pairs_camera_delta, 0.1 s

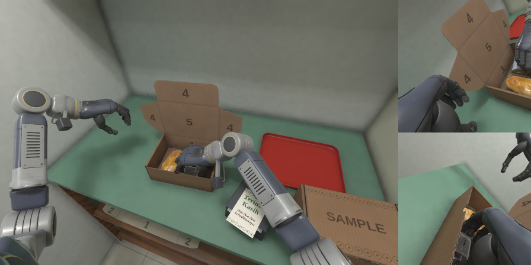R -31 138 662, -10 59 80, -96 -26 7, 49, tips 15 13 125, 21 76 126, 4 77 126, -13 70 121, -27 72 109. L -269 -20 639, 25 57 78, -72 65 -25, 36, tips 15 -21 124, 21 -72 126, 4 -72 126, -13 -73 121, -27 -75 109. Base. Camera 1411, -6 -72 -69

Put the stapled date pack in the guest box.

R: position x=+0 y=-7 z=-5 rotation rx=-0.5 ry=+0.2 rz=-0.1 grip=+6 thumb thumb_x=+0 thumb_y=-3 thumb_z=+0 index index_x=+0 index_y=+4 index_z=+0 middle middle_x=+0 middle_y=+4 middle_z=+0 ring ring_x=+0 ring_y=+4 ring_z=+0 little little_x=+0 little_y=+4 little_z=+0 | L: position x=+4 y=-4 z=-5 rotation rx=-0.2 ry=-0.7 rz=-1.1 grip=+1 thumb thumb_x=+0 thumb_y=+0 thumb_z=+0 index index_x=+0 index_y=+0 index_z=+0 middle middle_x=+0 middle_y=+0 middle_z=+0 ring ring_x=+0 ring_y=+1 ring_z=+0 little little_x=+0 little_y=+1 little_z=+0 | base forward=+0 left=+0 turn_left=+0.0
